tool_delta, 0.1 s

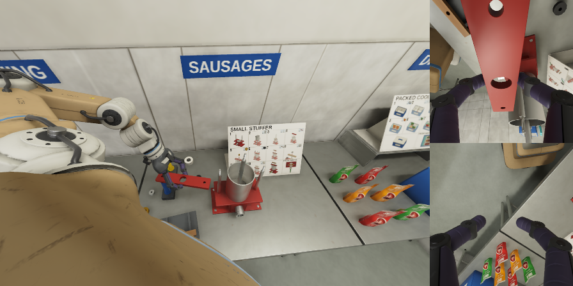R 410 329 -64, 0 100 0, -64 0 77, 40, tips 0 -29 146, 0 28 146. L -124 486 287, 44 89 -12, 19 4 98, 35, tips 0 26 145, 0 -26 146. Base. Head 40 45. Camera 730, 0 71 70, 100 0 0

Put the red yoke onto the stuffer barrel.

R500500500500500500501t500500500i500500500 L461516461504500506485t500477491i500534485 B500500500 E500500
